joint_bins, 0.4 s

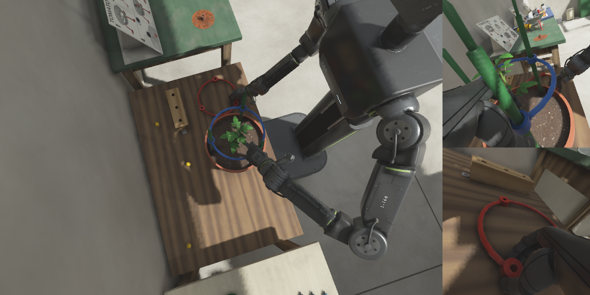R joints -18 13 -13 74 -38 -27 94, 329 -250 14, 16 20 -97, 77 -64 0, 26, tips 13 19 105, 20 57 106, 5 58 105, -8 34 55, -18 33 50. L joints 38 57 -66 119 79 -44 -4, 365 92 328, -26 -23 -94, -53 85 -7, 44, tips 13 -11 105, 20 -67 106, 5 -68 105, -8 -34 55, -18 -33 50. Torso joints 832. Base. Camera 561 260 1267, -6 -23 -97, -96 29 -1

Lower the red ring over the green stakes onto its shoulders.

121 136 125 150 142 115 119 25 130 142 123 127 121 126 128 122 125 128 128 126 129 128 126 137 128 131 127 136 115 131 139 128 128 128 128 128 128 128 128 128 128 128 128 128 128 128 128 128 128 128
